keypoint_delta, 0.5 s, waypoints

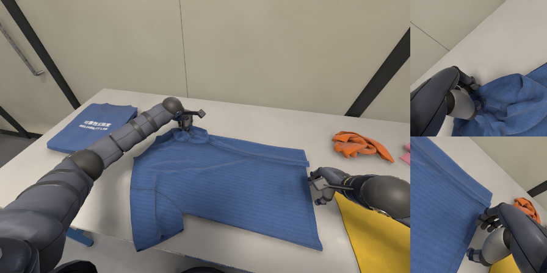R 345 489 244, 0 100 0, 20 0 98, 47, tips 15 16 124, 21 78 125, 4 78 125, -12 79 121, -28 81 110. L -80 531 581, 0 100 0, -20 0 -98, 0, tips 17 -43 122, 21 -58 126, 5 -57 125, -12 -51 122, -28 -53 109. Base. Head 12 45. Camera 1358, 0 71 71, 100 0 0

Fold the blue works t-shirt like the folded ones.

R500500500499500496501500505t500500500i500500500m500500500r500500500l500500500 L500499500498501489503501511t498510502i500499500m500497500r500491500l500491500 B500500500
